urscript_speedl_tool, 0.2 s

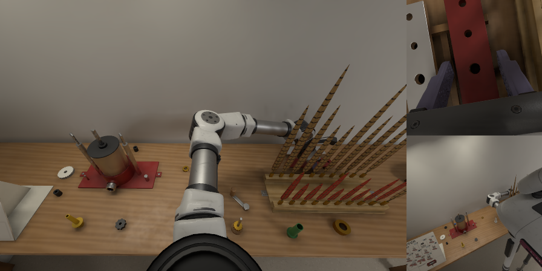R 473 593 435, 54 84 1, 3 0 -100, 55. Base. Camera 618, 0 70 71, 100 0 0

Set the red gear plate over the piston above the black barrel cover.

speedl(in_tool([0.000, 0.000, 0.000, -0.01, 0.00, 0.01]), a=5)
rq_move(242)
set_base([0.000, 0.000, 0.00])
